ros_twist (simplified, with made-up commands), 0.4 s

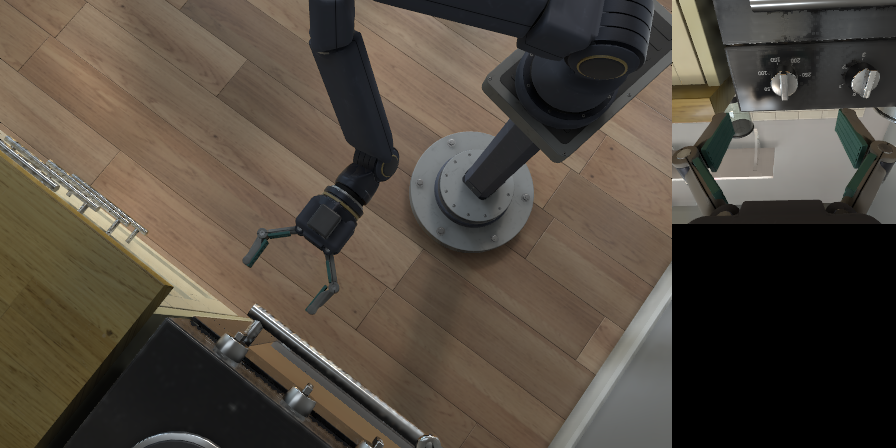R 584 -53 944, 98 20 0, -20 98 0, 96. Camera 554 46 1764, -11 -14 -98, -75 66 -1

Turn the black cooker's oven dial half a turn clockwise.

finished: true
